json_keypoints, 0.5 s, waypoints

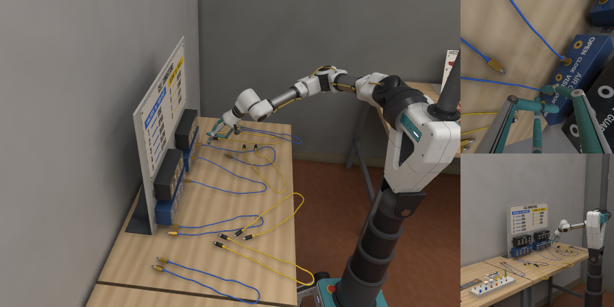R 641 -510 72, 54 -13 -83, 81 -21 55, 35, tips 0 41 169, 14 8 199, -13 8 200. Base. Camera 672 849 1052, -7 -79 -61, -100 6 3
{"arm": {"points": [577.0, -494.3, 172.5, 619.1, -504.7, 57.2, 663.6, -516.3, 87.7], "thumb": [0.0, 40.7, 169.4], "index": [13.6, 7.6, 199.3], "middle": [-13.4, 7.9, 200.0]}, "base": [0.0, 0.0, 0.000]}

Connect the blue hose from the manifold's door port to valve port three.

{"arm": {"points": [487.0, -431.2, 178.4, 516.6, -452.3, 60.8, 555.1, -480.0, 88.3], "thumb": [0.0, 41.2, 169.7], "index": [13.9, 7.5, 199.2], "middle": [-13.4, 7.3, 200.1]}, "base": [-0.2, 0.0, 0.000]}
